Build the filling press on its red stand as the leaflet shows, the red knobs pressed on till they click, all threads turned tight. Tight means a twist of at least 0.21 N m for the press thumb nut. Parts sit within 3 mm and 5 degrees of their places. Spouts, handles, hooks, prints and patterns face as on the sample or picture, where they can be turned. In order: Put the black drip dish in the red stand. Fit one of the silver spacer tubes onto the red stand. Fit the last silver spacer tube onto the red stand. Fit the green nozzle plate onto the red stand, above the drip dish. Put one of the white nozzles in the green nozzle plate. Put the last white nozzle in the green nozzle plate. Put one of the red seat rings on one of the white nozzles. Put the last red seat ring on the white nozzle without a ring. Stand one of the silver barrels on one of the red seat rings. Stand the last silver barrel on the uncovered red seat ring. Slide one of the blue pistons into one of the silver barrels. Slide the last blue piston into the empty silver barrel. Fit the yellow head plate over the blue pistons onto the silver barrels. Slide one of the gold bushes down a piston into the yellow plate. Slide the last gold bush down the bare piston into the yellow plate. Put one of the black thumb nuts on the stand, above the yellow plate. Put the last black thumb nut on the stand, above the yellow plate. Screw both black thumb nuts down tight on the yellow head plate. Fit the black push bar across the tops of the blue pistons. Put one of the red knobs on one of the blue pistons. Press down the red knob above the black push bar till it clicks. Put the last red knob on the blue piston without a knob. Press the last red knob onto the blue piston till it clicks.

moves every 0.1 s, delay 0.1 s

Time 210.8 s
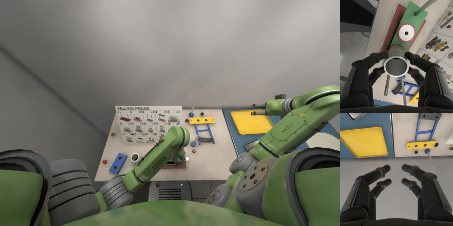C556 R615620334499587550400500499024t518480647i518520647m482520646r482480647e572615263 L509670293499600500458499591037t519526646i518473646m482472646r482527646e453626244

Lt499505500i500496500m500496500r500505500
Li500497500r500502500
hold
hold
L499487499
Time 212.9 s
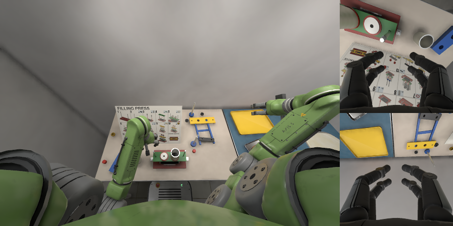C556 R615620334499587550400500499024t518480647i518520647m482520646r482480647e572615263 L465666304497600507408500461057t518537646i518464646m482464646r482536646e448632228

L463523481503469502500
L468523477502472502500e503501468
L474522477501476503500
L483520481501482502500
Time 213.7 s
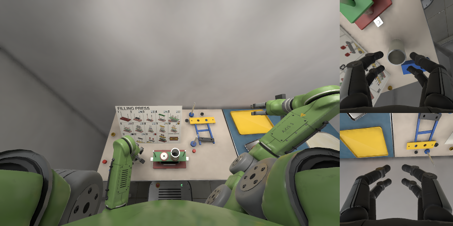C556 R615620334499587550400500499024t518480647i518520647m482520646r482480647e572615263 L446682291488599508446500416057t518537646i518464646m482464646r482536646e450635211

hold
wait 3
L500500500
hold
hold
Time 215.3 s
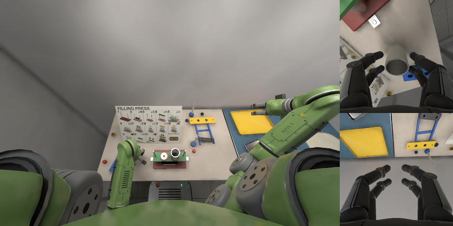C556 R615620334499587550400500499024t518480647i518520647m482520646r482480647e572615263 L447691291488599507446500416057t518537646i518464646m482464646r482536646e450636210

Lt500492500i500508500m500508500r500492500
Lt500488500i500512500m500512500r500488500
Lt500488500i500512500m500511500r500488500
Lt500496500i500504500m500504500r500497500
Lt500497499i500505499m500504499r500496499
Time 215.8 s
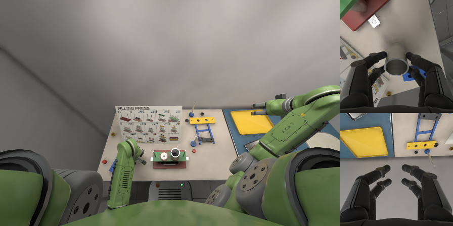C556 R615620334499587550400500499024t518480647i518520647m482520646r482480647e572615263 L446691291488599507446500416037t518526647i518473647m482473646r482526647e450636210

Lt500492497i500513496m500512496r500489496
Lt500487496i500520494m500519494r500481494
Lt500487496i500519494
Li500518494r500484495
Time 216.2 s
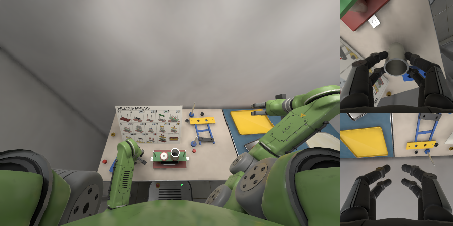C556 R615620334499587550400500499024t518480647i518520647m482520646r482480647e572615263 L446691291488599507446500416034t518525646i518475646m482476645r482524646e450636210

Lt500491497i500513496m500511497r500489497
hold
hold
L500487501500503499500
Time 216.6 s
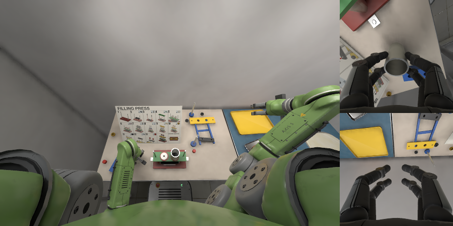C556 R615620334499587550400500499024t518480647i518520647m482520646r482480647e572615263 L446691291488599507446500416034t519525646i518475646m482476646r482524646e450636210

L501475504500508499500
L506472512501518500500t500490497i500514496m500512496r500487496
L512474521501528500500
L519476525500533500500t499488496i500516494m500515495r500485495
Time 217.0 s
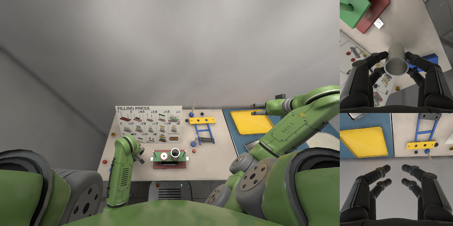C556 R615620334499587550400500499024t518480647i518520647m482520646r482480647e572615263 L449681297491599511426501433034t519525646i518475646m482476645r482524646e450636215

L523478524500534500500t499487495i500519493m500517494r500483494
L527480520500534500500t499486495i500520493m500518494r500482494
L530482515500534500500
L532483510500535500500
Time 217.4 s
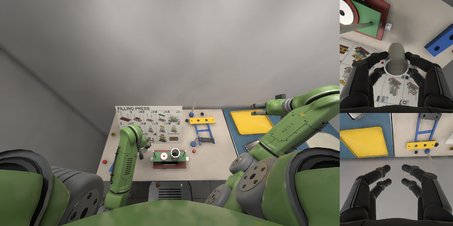C556 R615620334499587550400500499024t518480647i518520647m482520646r482480647e572615263 L461672306497599513403500478034t519525646i518475646m482476645r482524645e448635226

L533484506501535499500
L533486501501534499500
L532487496500534499500
L530489491500534500500
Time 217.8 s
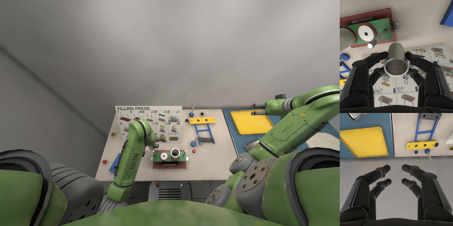C556 R615620334499587550400500499024t518480647i518520647m482520646r482480647e572615263 L476666307504599513404500530034t519525646i518475646m482476645r482524645e448632232

L529491487500534499500
L526494483500534499500
L523497479500533499500
L517500477500530499500
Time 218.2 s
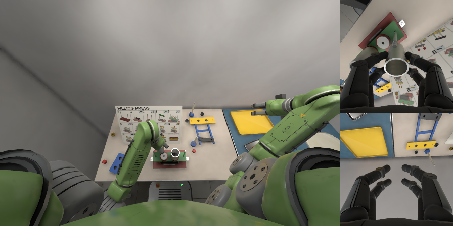C556 R615620334499587550400500499024t518480647i518520647m482520646r482480647e572615263 L488664300510599510431500573034t519525646i518475646m482476645r482524645e446630232

L512501479500526499500
L506502483500519500500
L502502488500513500500
L500501494500507499500
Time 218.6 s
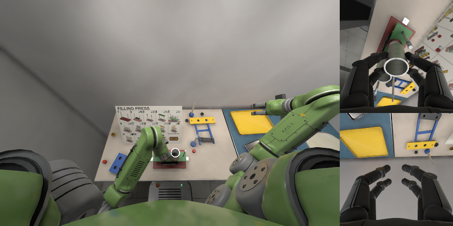C556 R615620334499587550400500499024t518480647i518520647m482520646r482480647e572615263 L492665293513599506456500590034t519525646i518475646m482476645r482524645e443629230

hold
hold
hold
L501504499500500502500
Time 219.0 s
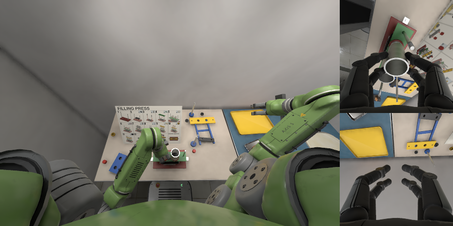C556 R615620334499587550400500499024t518480647i518520647m482520646r482480647e572615263 L492665293514599506458501591034t519525646i518475646m482476645r482524645e442629229

L501508498500500504500
L501505498
hold
hold
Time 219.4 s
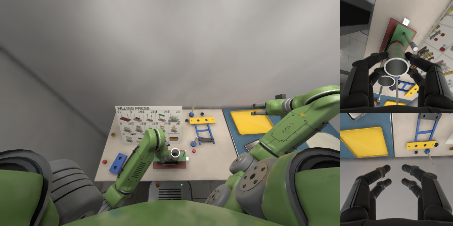C556 R615620334499587550400500499024t518480647i518520647m482520646r482480647e572615263 L493667292510599506458499591034t519525646i518475646m482476645r482524645e443629230

Li501520493m501517494r501482494
hold
L499500500
L499501500499500500500
L499503499i501520493m501517494r501482494
L499504499i501520493m501517494r501482494
L499504499i501520493m501517494r501482494
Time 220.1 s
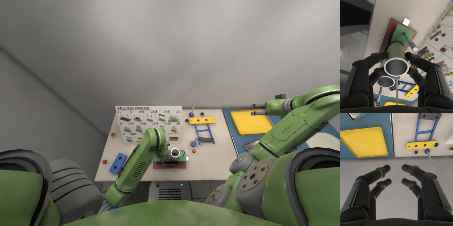C556 R615620334499587550400500499024t518480647i518520647m482520646r482480647e572615263 L492669293510599505458500591034t519525646i518475646m482476645r482524645e443630230

L499504499i501520493m501517494r501482494
L499503499i501520493m501517494r501482494
Li501520493m501517494r501482494
Li501520493m501517494r501483494
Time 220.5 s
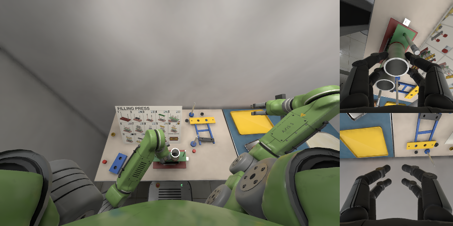C556 R615620334499587550400500499024t518480647i518520647m482520646r482480647e572615263 L492670293510599505458500591034t519525646i518475646m482476645r482523645e443630230

Li501520493m501517494r501483494
Lt499488496i501517494m501515495r501485495
L499500499t500495499i501507499m501506499r501494499
Lt500501500i500499500m500499500r500501500
Lt500501500r500501500
Lt500502500i500499500m500499500r500501500
Lt500502500i500498500m500498500r500502500
Lt500504500i500496500m500497500r500503500
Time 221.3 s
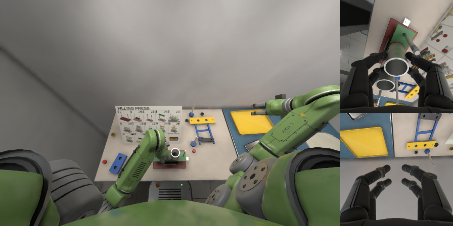C556 R615620334499587550400500499024t518480647i518520647m482520646r482480647e572615263 L492670293510599505458500591039t519528646i518473646m482474646r482526646e443630230

Lm500496500r500504500
Lt500502500
Lt500501500r500503500
Li500499501m500498501r500502501
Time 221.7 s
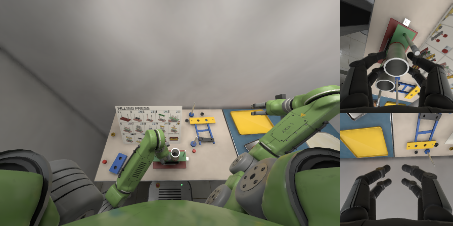C556 R615620334499587550400500499024t518480647i518520647m482520646r482480647e572615263 L492670293510599505458500591046t519531646i518469646m482470646r482531646e443630230

Lr500502501
Lt500501501
Li500499500m500499500
hold
R499499500
R493502506 L500490499
R485507514499501500500 L500477500
R475513523498502500500 L499467504501497499500
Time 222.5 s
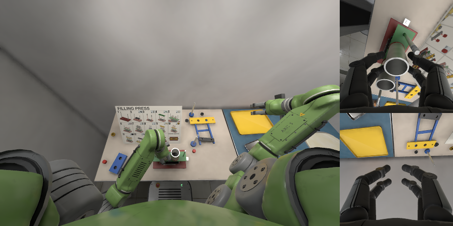C556 R614621336499587550400500499024t518480647i518520647m482520646r482480647e571616265 L493667293510599505458500591048t519532647i518468647m482468646r482532647e443629231

R467518530497501500500 L497464510501492498500t500497500i500502500m500501500r500498500
R460521534498501500500 L492468527503485496500t500497499i500503499m500502500r500497499
R457521534498501500500 L486473544505477493500t500492498i500510498m500510498r500490498
R456522534498501500500 L479479552506473492500t500499500i500502500m500503500r500498500
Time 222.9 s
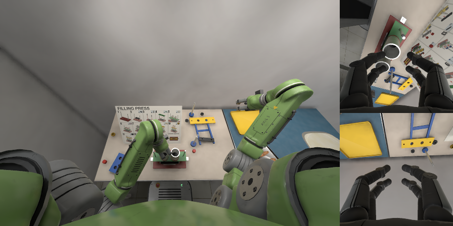C556 R599629350500589546400500501024t518480647i518520647m482520646r482480647e566621270 L491653302514599510444499583044t519529647i518469646m482469646r482530646e448625237

R456522533e492505507 L473484552507473493500e512505522
R455521532499501500500e486507513 L466485550508474495500e505501511
R454521531499501500500 L460486545508476496500
R455520531499501500500 L455486540507478496500r500501500
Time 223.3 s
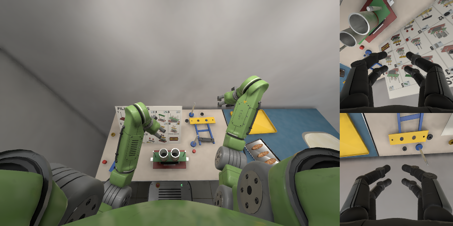C556 R580639364501590543400500503024t518480647i518520647m482520646r482480647e559624276 L478646324516595526416500554041t519529647i518471646m482472646r482528646e452625244

R455520532498500501500 L451485536507480497500
R456521532498500501500 L447485530507481498500
R458521531499501500500 L445485525507483499500
R463520528499501500500 L442484519506486500500
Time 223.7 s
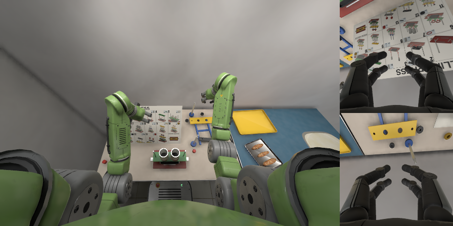C556 R561648378502592540400500504024t518480647i518520647m482520646r482480647e553624285 L456639340511591539404500527042t519529647i518471647m482472646r482529646e451626253

R470518523499500501500 L441483513505488500500
R479516516499500501500 L440483507504489500500
R489514509 L440483501503491500500
R496509503 L440483496503493501500
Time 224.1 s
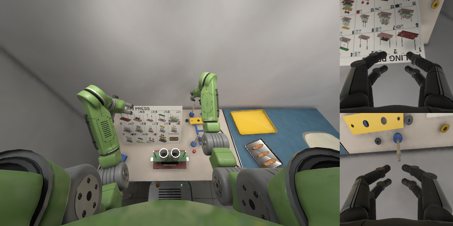C556 R549657387502593537400500504024t518480647i518520647m482520646r482480647e550623291 L430632345505589546401500510042t519529647i518471647m482472646r482529646e446624259

L440483491502494501500
L442484486502495501500
R501499499e500499501 L443485481501496501500e477492507
Re500497501 L450486479501497501500
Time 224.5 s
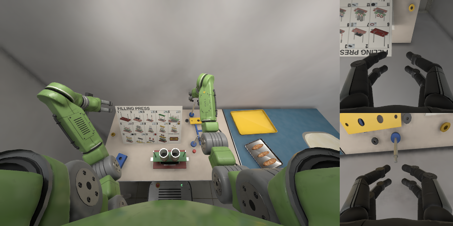C556 R548658388502593538400500504024t518480647i518520647m482520646r482480647e550623291 L404625341501587549400500502042t519529647i518471647m482472646r482529646e436620262

L458489479
L470492481
L481495484500498500500
L490496490
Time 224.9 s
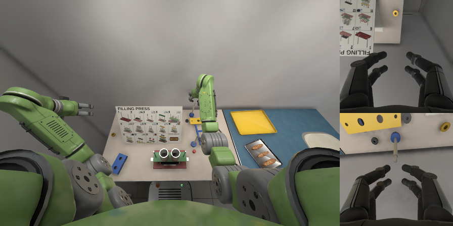C556 R549659388502593538400500504024t518480647i518520647m482520646r482480647e550624291 L388622333500587550400500500042t519529647i518471647m482472646r482529646e431617261

hold
L501499498500500501500
hold
hold
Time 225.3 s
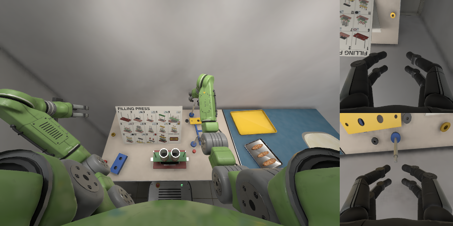C556 R548659388502593538400500504024t518480647i518520647m482520646r482480647e550624291 L386621331499587550400500499042t519529647i518471647m482472646r482529646e431617261

hold
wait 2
R502499498 L502499499
hold
hold
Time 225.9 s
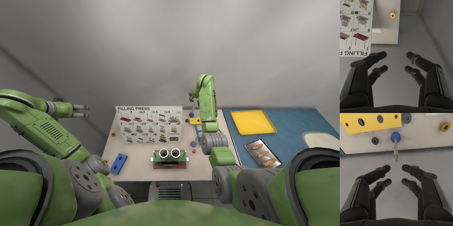C556 R549659388502593538400500504024t518480647i518520647m482520646r482480647e550624291 L386621331499587550400500499042t519529647i518471647m482472646r482529646e431617261

hold
R501510498
R501522497
R500531497
